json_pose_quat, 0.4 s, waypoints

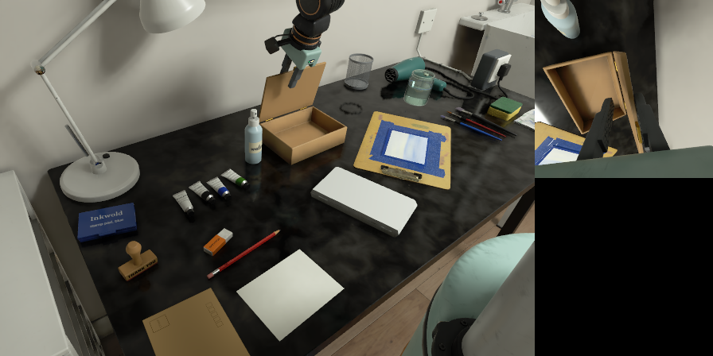R 654 393 163, 27 26 -92, 66 65 38, 28. Camera -196 319 544, 77 10 -63, 16 -99 4
{"arm": {"position": [0.654, 0.393, 0.163], "rotation": [0.077, 0.377, 0.906, 0.178], "gripper": 0.028}}

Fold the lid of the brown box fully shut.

{"arm": {"position": [0.605, 0.345, 0.114], "rotation": [0.096, 0.372, 0.894, 0.231]}}
